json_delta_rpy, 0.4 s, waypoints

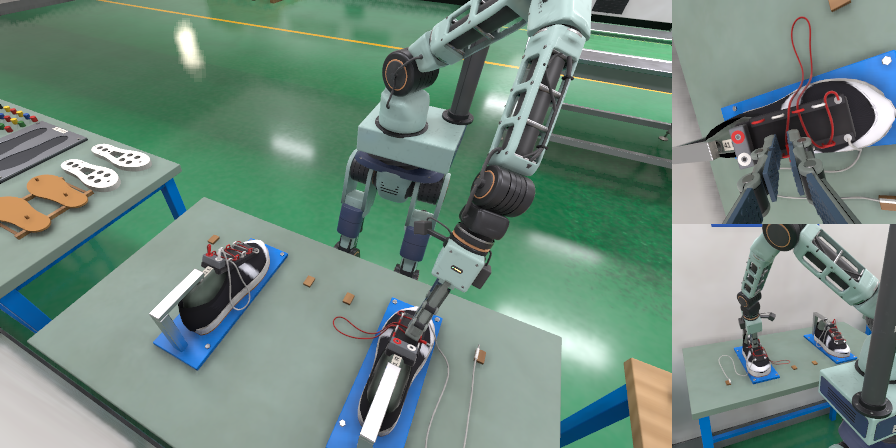R 553 218 136, 45 -17 -88, -89 2 -46, 12. Base. Camera 892 206 698, -64 -30 -71, -44 90 2

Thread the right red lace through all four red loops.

{"arm": {"position": {"x": -4.0, "y": 13.6, "z": 8.2}, "rotation": {"roll": 7.5, "pitch": -0.3, "yaw": 4.2}}}
